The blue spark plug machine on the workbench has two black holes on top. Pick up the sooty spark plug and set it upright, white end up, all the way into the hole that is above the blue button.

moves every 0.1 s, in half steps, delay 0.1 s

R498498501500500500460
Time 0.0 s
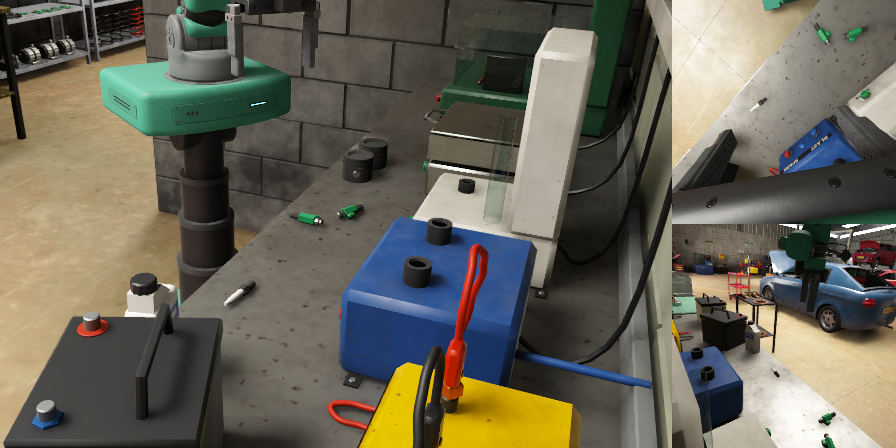C526 R480560498500600500581500559110e460476553

R497502497500504500460
R495512489501508498460
R492528477501516498460
R487544466503524497460
R485558459505530497462
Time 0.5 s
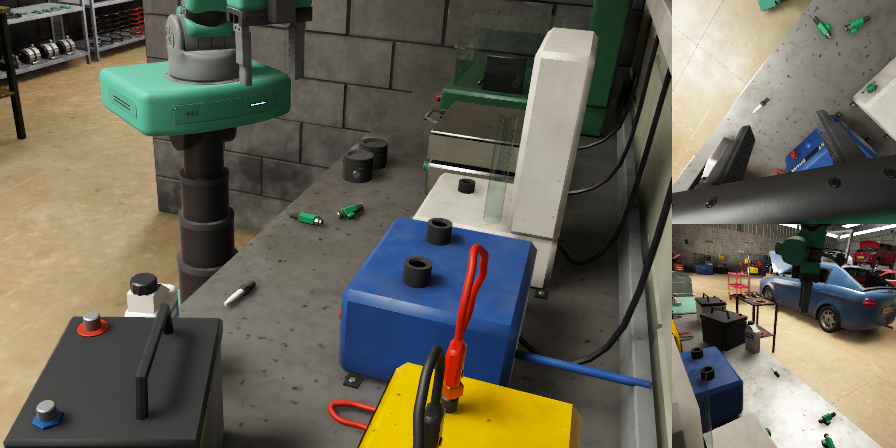C526 R478566493501600502587498549039e459482548

R481566453505534497500
R481564451503536497500
R479568454505536497500
R481568453505536497500
R483570453506538498500
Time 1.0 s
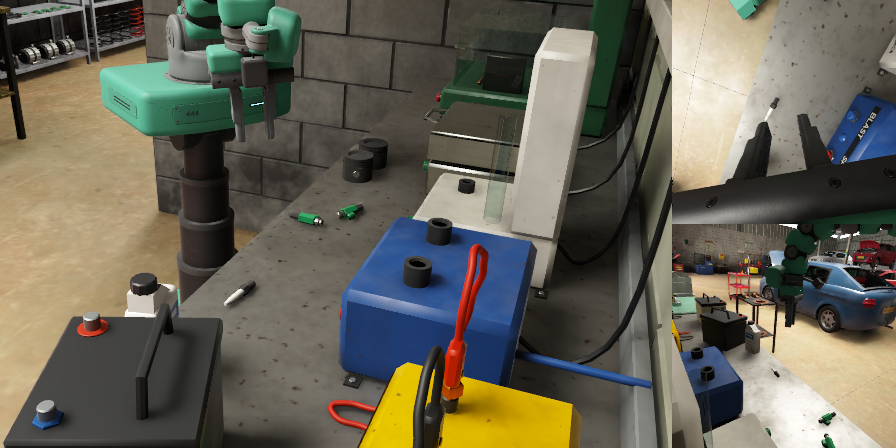C526 R473583482505600506597493521030e457495536

R482570457506536498500
R483572459506536498500
R485574460508536498500
R487572460506536498500
R484578465506536500500e489590459
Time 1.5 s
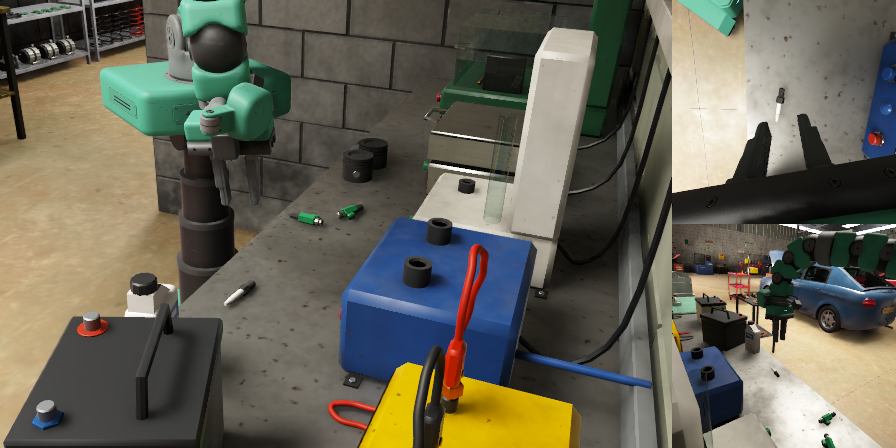C526 R469603470510599511599492486030e457519522

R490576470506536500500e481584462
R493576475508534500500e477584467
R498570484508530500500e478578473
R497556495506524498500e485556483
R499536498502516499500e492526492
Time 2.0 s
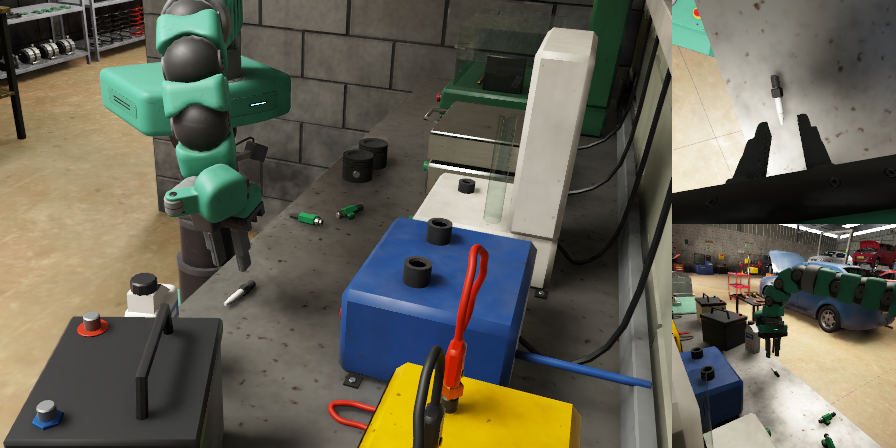C526 R467625463514598516589495455030e452546512

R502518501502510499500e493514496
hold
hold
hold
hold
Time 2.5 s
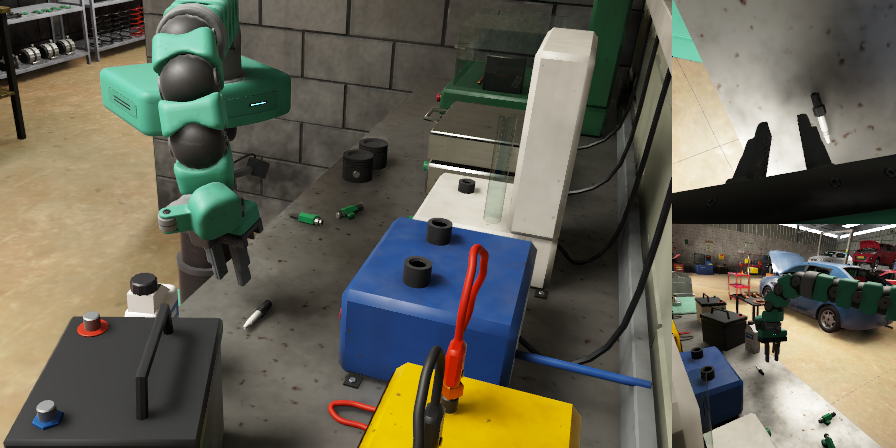C526 R467627463515598516587495451030e451548511

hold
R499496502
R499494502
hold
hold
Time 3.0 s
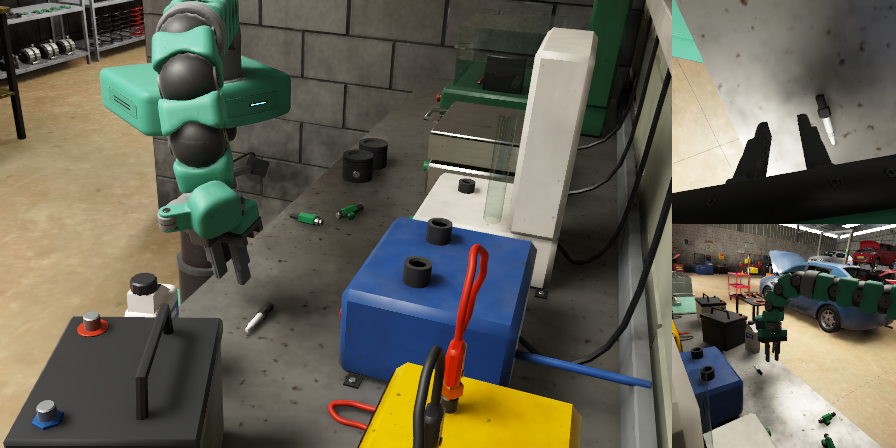C526 R467627463515598516587495451030e451547511

R500498500498500501493
R506498490496498499500
R513498480491496498500
R523502463485494500500
R530502450479492499500
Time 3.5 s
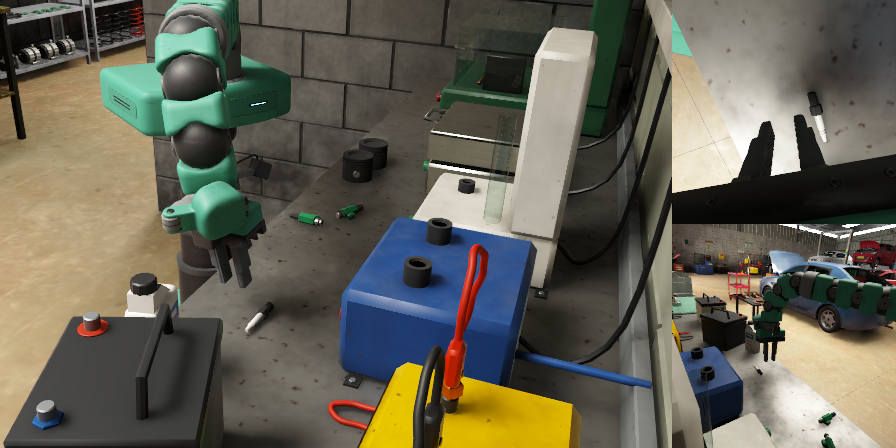C526 R469627460515598512588492453023e451548511

R530518450477492500500
R526528460477492500500
R517538477484494500500
R508540490
R501530498496500499500
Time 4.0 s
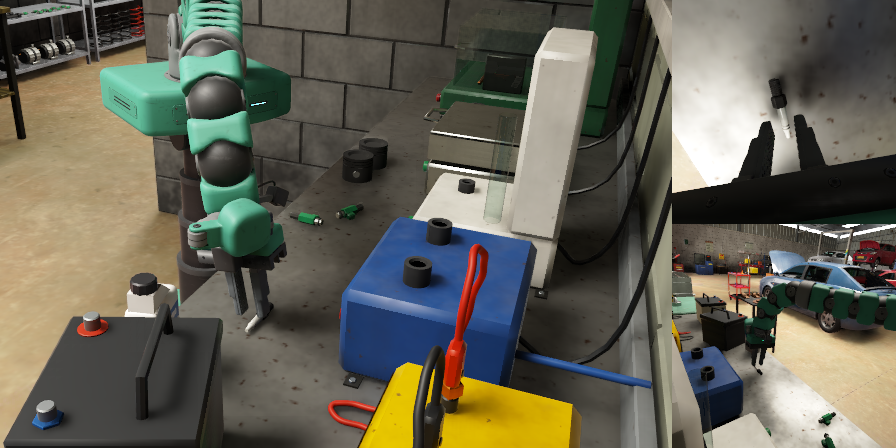C526 R476635450514599496591485461023e457557511

R500522500
R500504500
hold
hold
R501504502500500500477
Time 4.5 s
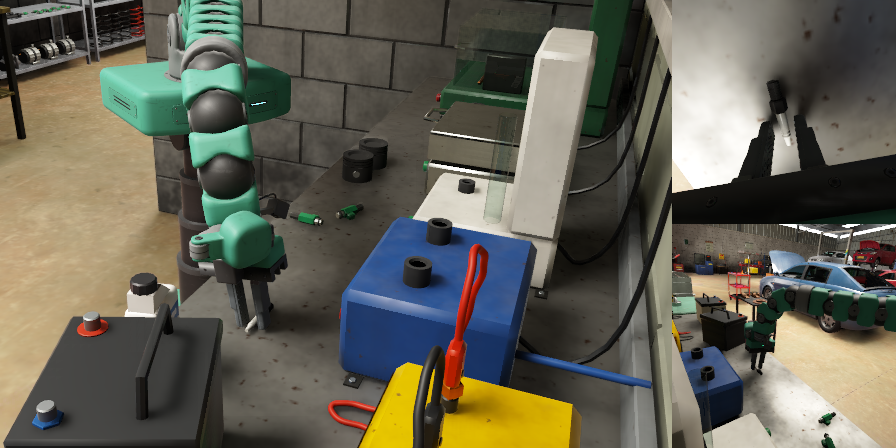C526 R476638450515599495591485461023e457558511

hold
hold
hold
hold
hold
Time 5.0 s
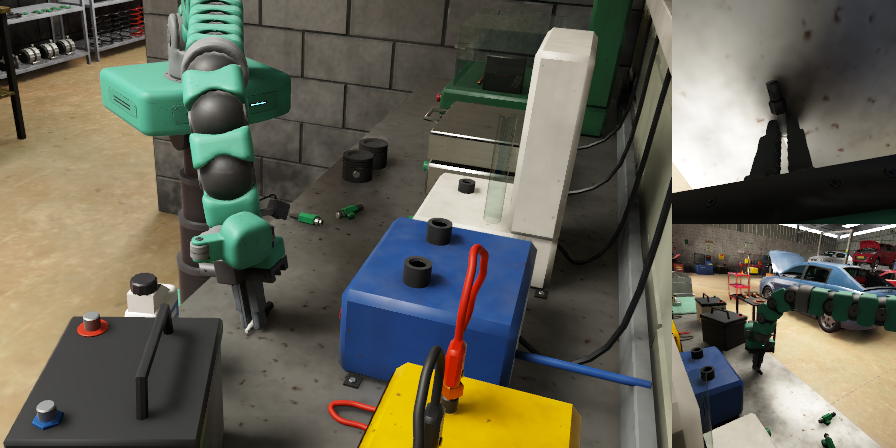C526 R476638450515599495591485461008e457558511

hold
hold
R499492502499498498500
R501476502
R502452499495496495500e502450506
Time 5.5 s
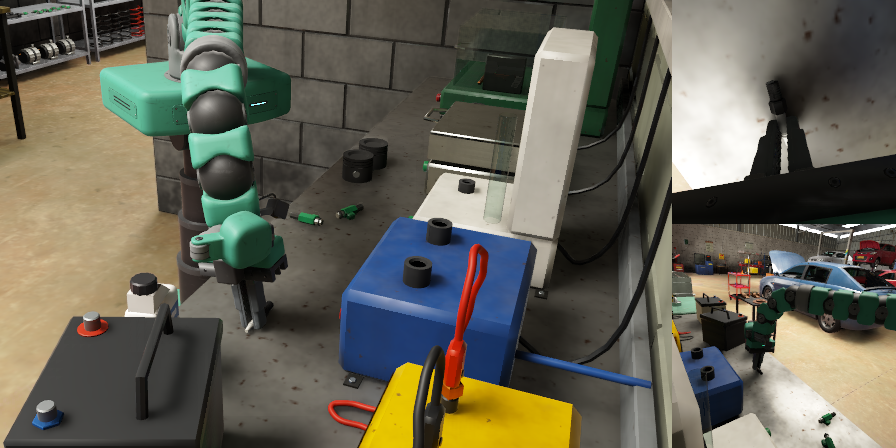C526 R476638450515599495591484462008e457557511

R510428499487488491500e508424521
R517414502482484488500e500404529
R524414504480482489500e493402527
R530410504478482487500e487402530
R543410507475480486500
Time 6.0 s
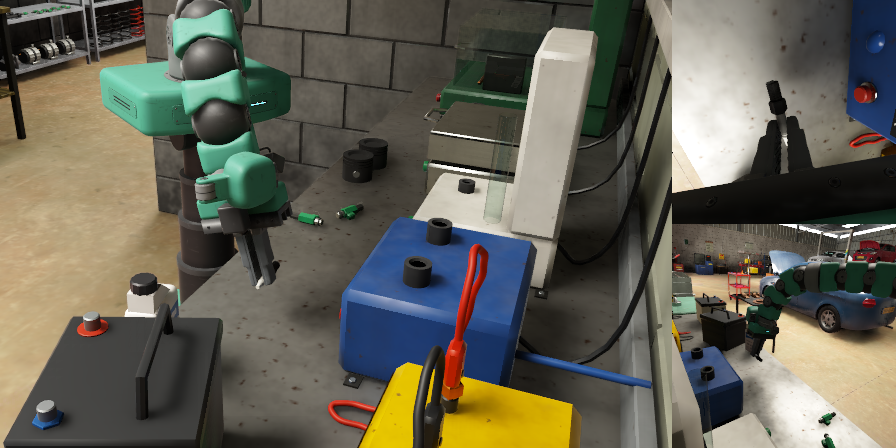C526 R481616450527595482593470479008e456531518

R554410508474480486500
R568414513472480487500
R576422513472480487500
R584432512470480487500
R592446517470480487500
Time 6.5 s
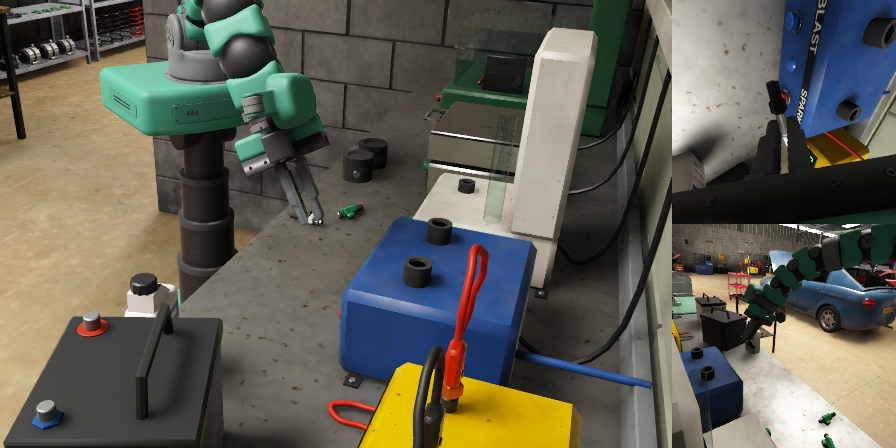C526 R500595453542583465590457506008e458513529

R598454517468480488500
R599464521468482490500
R594474518469486492500
R588482518473488493500
R566488513479490493500
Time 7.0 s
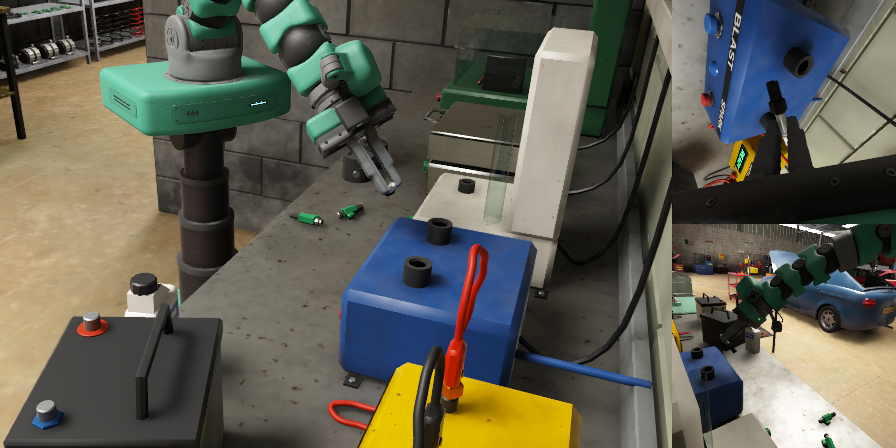C526 R524587457554569452584455531008e465510536

R542492509484494496500
R518494505
R507496502
hold
hold
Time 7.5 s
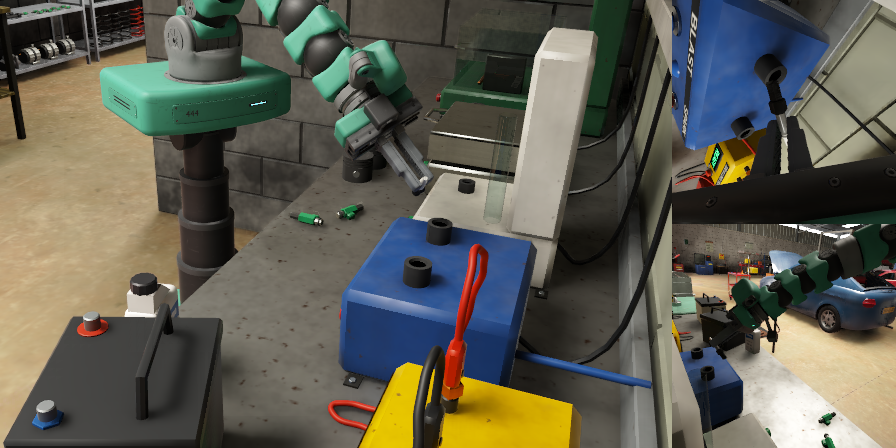C526 R532587458558563448582456538008e469513539

R502492501493496498500
R506492500486494495500
R511492501480492495500
R516494504474490495500e495546528
R516496506469490494500e500556531
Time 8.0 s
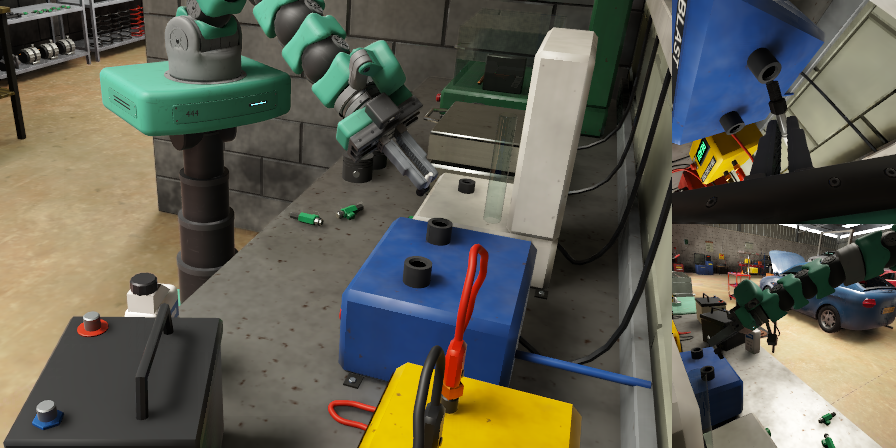C526 R534585458563554444577460549008e468520543

R511498503469492494500e501552527
R511498503470494496500e497538513
R512498505472494495500e492528502
R512496505472492497500e491522496
R508494500470494498500e492522494
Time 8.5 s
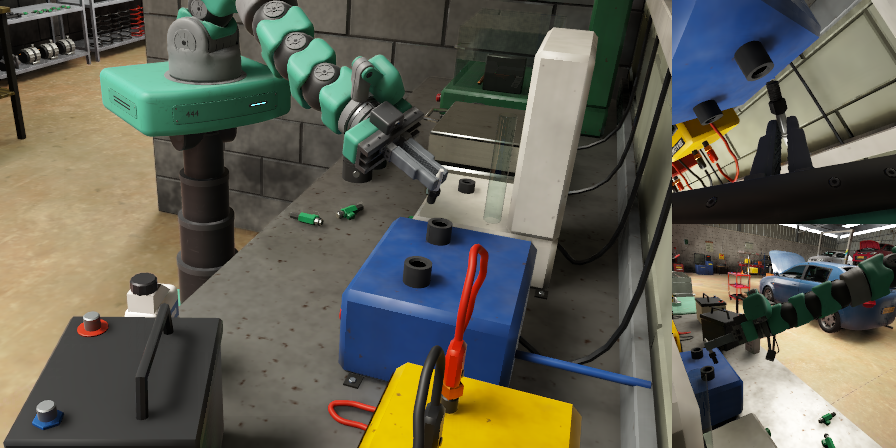C526 R537586459569537437573470562008e467529546

R506496498468496496500e494528491
R506500500465496495500
R504498501464496495500
R502496499464498495500
R502500499466498497500
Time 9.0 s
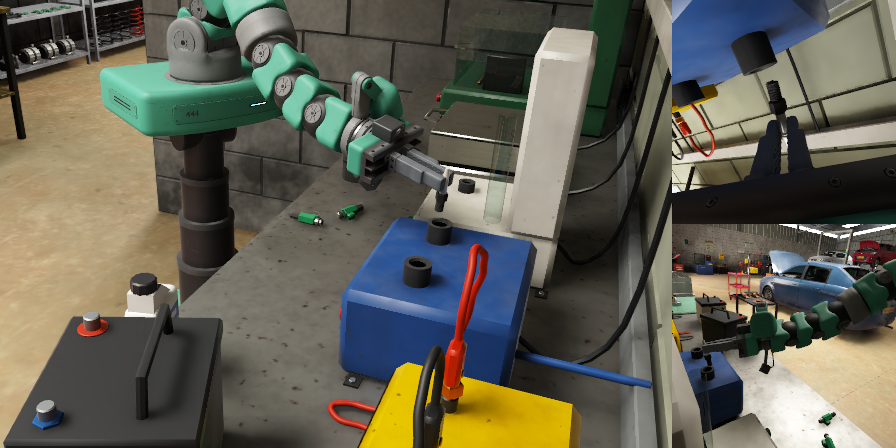C526 R539586459572514432569488571008e467538545

R501502502473500499500
R501500502481500499500e506522492
R501498502491500498500
hold
hold
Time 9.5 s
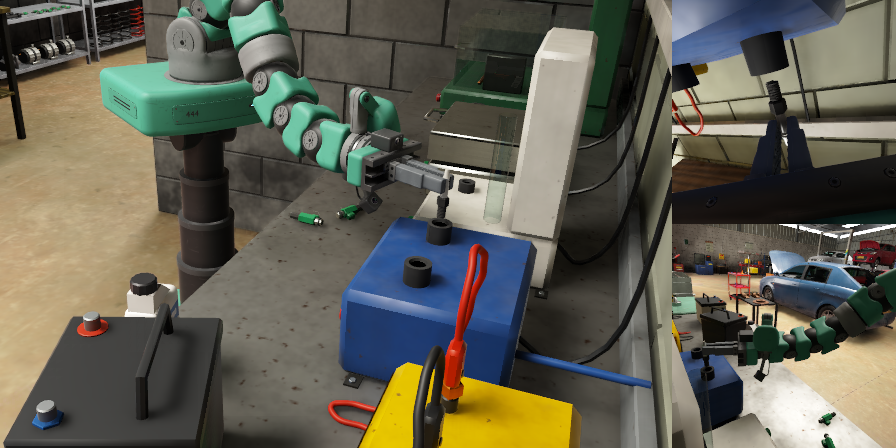C526 R539587459572501431569500572008e469545544

hold
hold
hold
R499502504499500498500
R497506505498500499500e498508494
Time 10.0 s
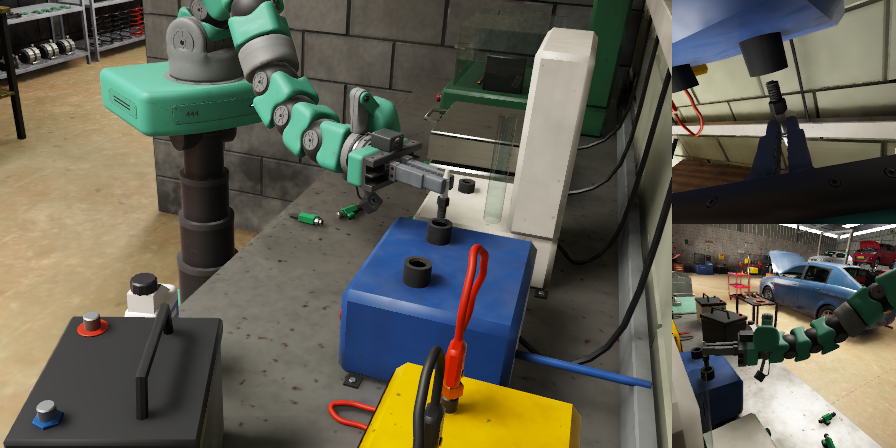C526 R539587460572501431569500572008e469546544

R499512504498500499500e501510489
R499518502e505514488
R498518501499498498500e505516486
R498516499e505516488
R498514499498500499500e504514491
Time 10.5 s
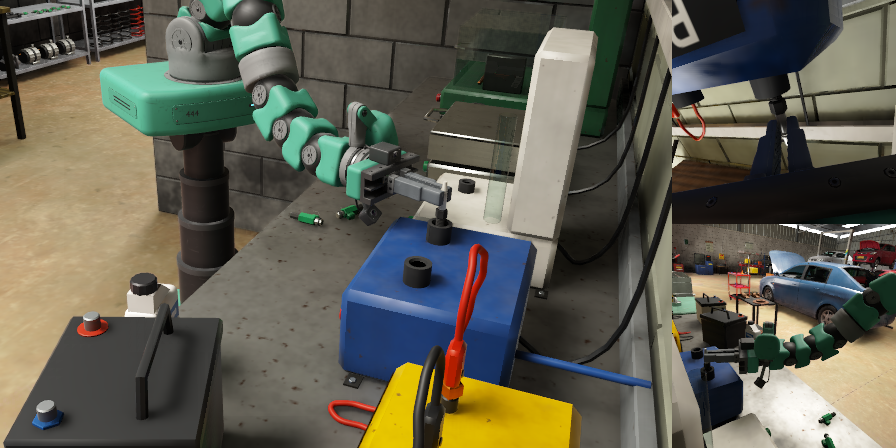C526 R539593460573499432568500573008e470549542

R498512501e504512493
R498508501500500500500e502506493
R499506502
R499504502
R498504501
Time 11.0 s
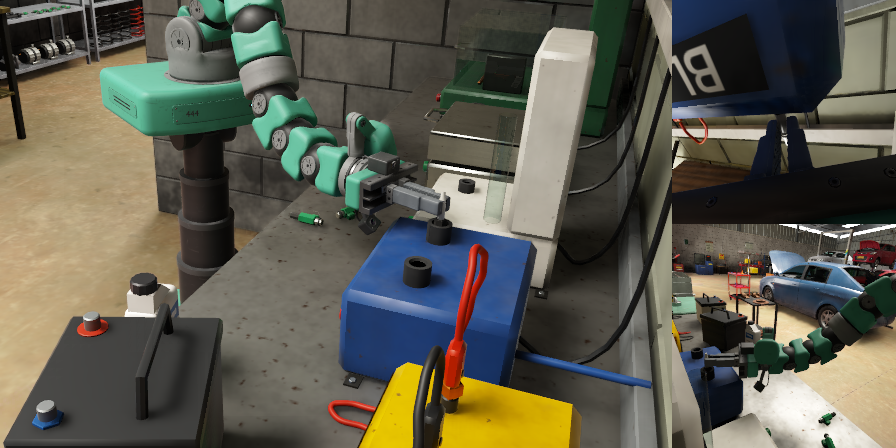C526 R539595460573499432568500573008e470551541

R498502501
R498504501
R498506501
R500508500
hold
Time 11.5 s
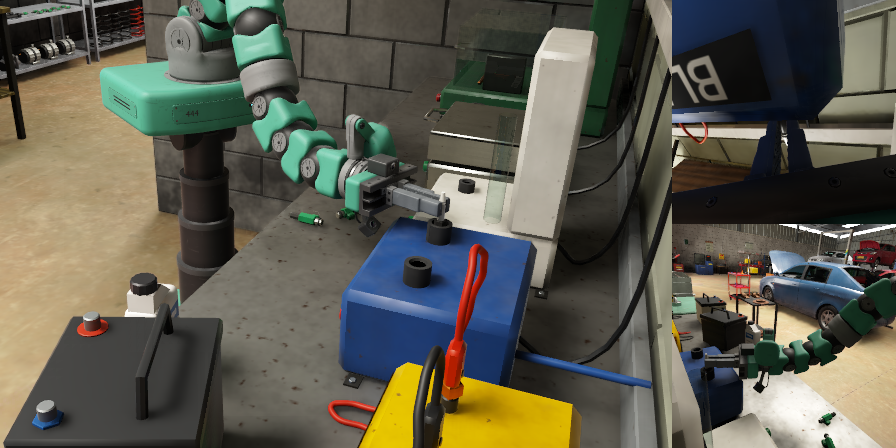C526 R539595460573497432568500573008e471552540

hold
hold
R498506501502500501536
R498502501
hold
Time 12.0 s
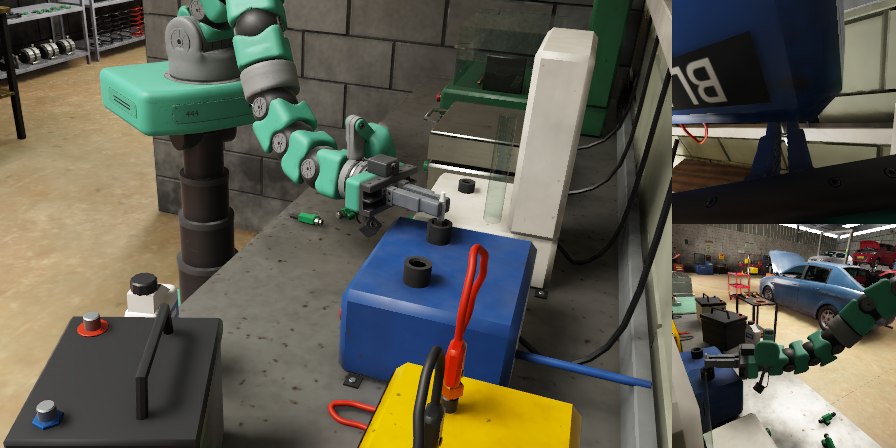C526 R539596460573498432568500573023e471552541

hold
hold
R499494502
R494486508501500502500e482482496
R485478514503500503500e465466495
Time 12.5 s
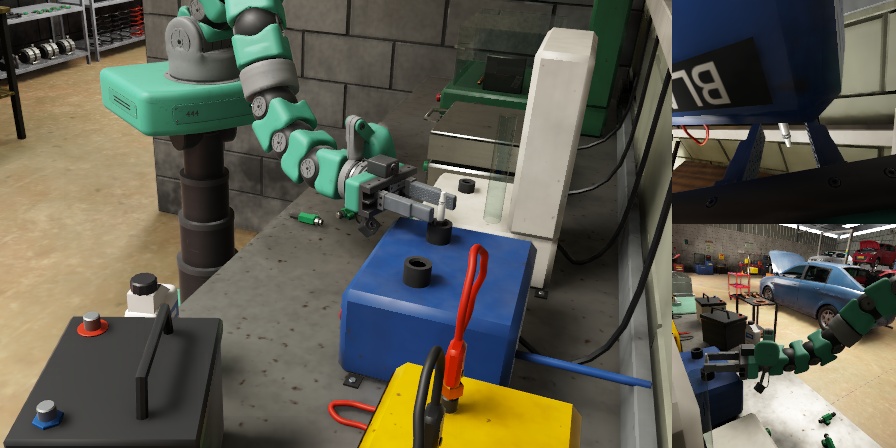C526 R539595460573499432568500573044e469550540

R477470521509500510500
R476464527515498517500e441438518
R475464530520498521500e438436531
R476466527523498525500e445430527
R478468527523498523500e454430521
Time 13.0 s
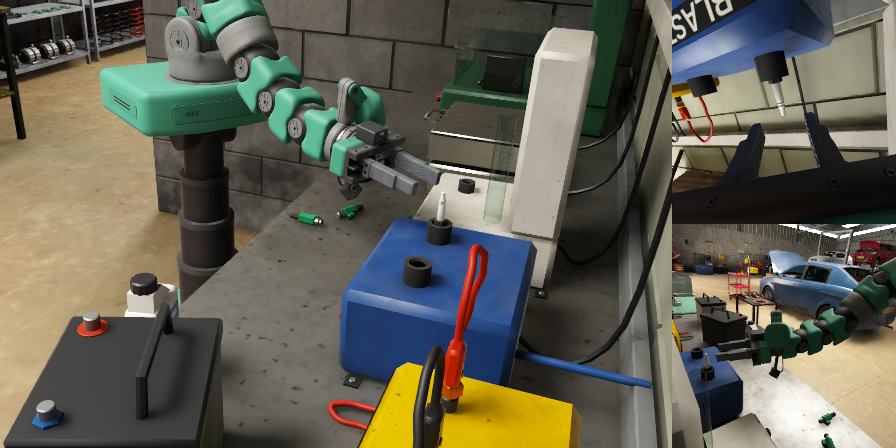C526 R532588467571520433569500573044e454535545

R478470525520498520500e462438514
R482478519515498517500e476456511
R487482512509500512500e487466506
Re496482501
R497496503502500501500
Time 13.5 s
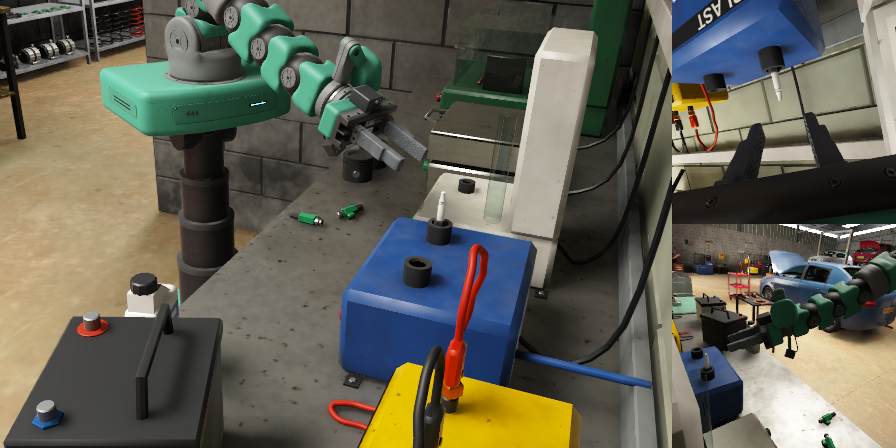C526 R528583471568536436568500573044e448525548

hold
hold
hold
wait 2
R500498500
hold
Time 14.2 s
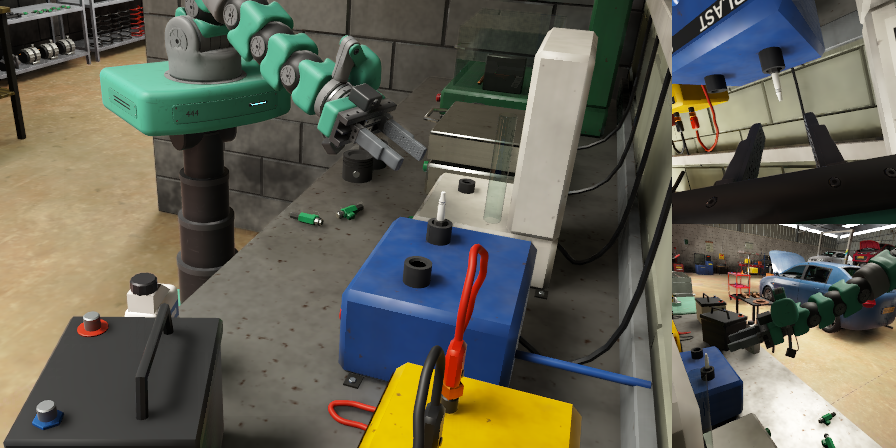C526 R528583471568536436568500573044e448524548

hold
hold
hold
hold
hold
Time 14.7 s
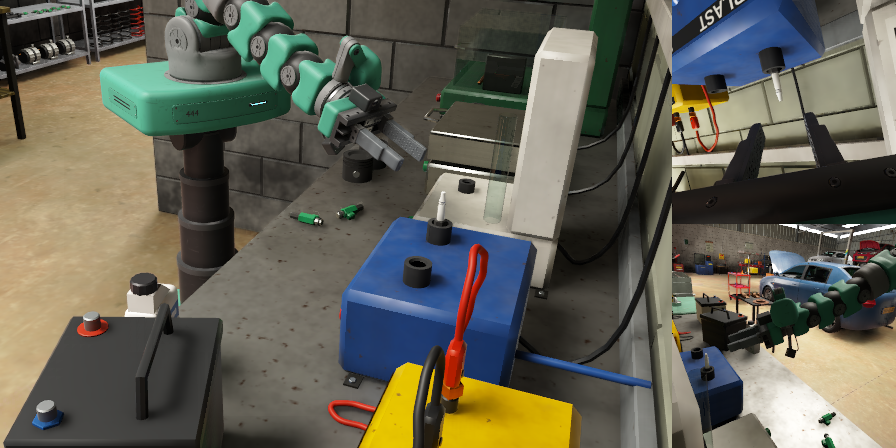C526 R528583471568536436568500573044e448524548

hold
hold
hold
hold
hold
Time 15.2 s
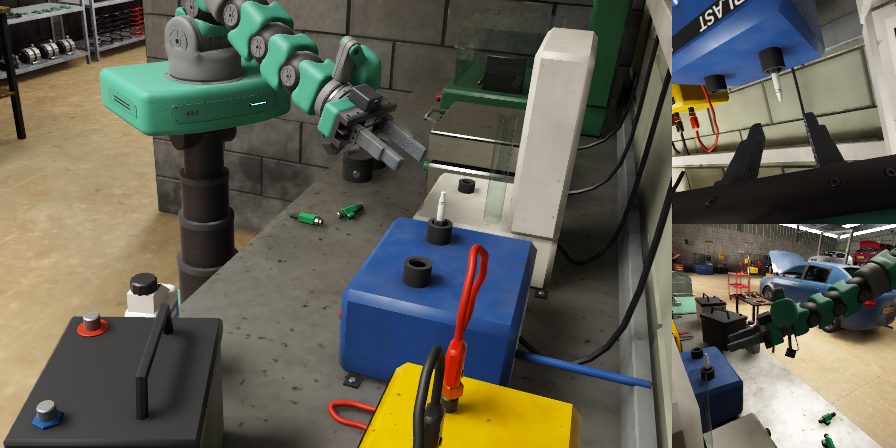C526 R528583471568536436568500573044e448524548

done
